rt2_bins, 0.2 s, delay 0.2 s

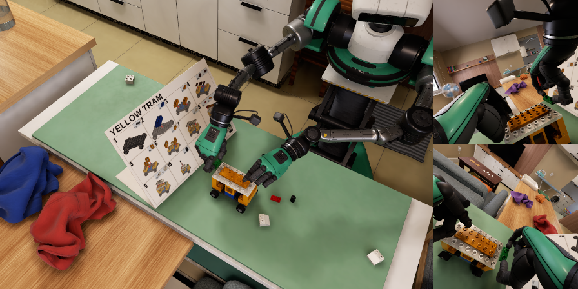R 759 -240 125, -3 6 -100, 100 -4 -3, 16, tips 17 25 107, 17 67 108, 6 45 62, -10 43 55, -22 42 50. L 767 -129 143, 53 -43 -73, -80 4 -60, 0, tips 21 -44 80, 17 -48 124, 6 -44 74, -10 -40 66, -22 -39 59. Base. Camera 1292 96 1017, -53 -33 -78, -53 85 0

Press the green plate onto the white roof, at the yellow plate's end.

0 128 131 127 129 129 130 254 128 128 128 128 128 128 128 128 128 128 128 128 128 128 128 128 128 128 128 128 128 255 128 128 128 128 128 128 128 128 128 128 128 128 128 128 128 128 128 128
